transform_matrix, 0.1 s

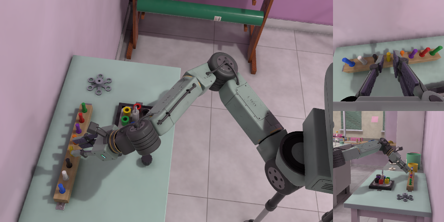R 835 42 80, 78 -6 -63, -8 -100 0, 24. Base. Camera 558 535 1054, 4 -57 -82, -98 -17 7
matrix: 0.624 -0.081 0.777 0.835 -0.050 -0.997 -0.063 0.042 0.780 0.001 -0.626 0.080; gripper: 0.024
base: 0.000 0.000 0.000

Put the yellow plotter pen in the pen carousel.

matrix: 0.624 -0.081 0.777 0.838 -0.050 -0.997 -0.064 0.041 0.780 0.001 -0.626 0.077
